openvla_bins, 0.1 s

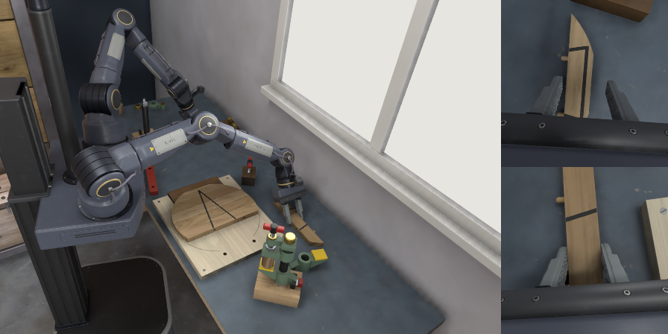R 158 183 1421, 22 97 14, -86 26 -45, 40. L -231 -184 1745, 25 58 77, 60 54 -60, 56. Base. Camera 1020, 9 -78 -61

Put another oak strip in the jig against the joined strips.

129 124 125 128 128 128 1 127 130 131 128 128 128 129 128 128 128
